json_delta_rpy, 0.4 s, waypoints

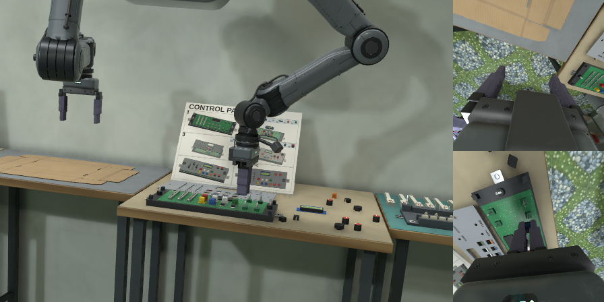R 112 -216 74, 0 0 -100, -97 24 0, 11. L 253 300 215, 0 0 -100, 0 -100 0, 94. Base. Camera -1247 -235 401, 99 5 -16, 7 -99 8

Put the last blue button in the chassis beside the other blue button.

{"right": {"position": {"x": 2.4, "y": 53.3, "z": -16.1}, "rotation": {"roll": -0.3, "pitch": 0.4, "yaw": 6.2}, "grip": 0.00}, "left": {"position": {"x": 0.3, "y": -0.1, "z": 0.4}, "rotation": {"roll": -0.1, "pitch": 0.0, "yaw": 0.0}}, "base": {"forward": 0.0, "left": 0.1, "turn_left": 0.0}}
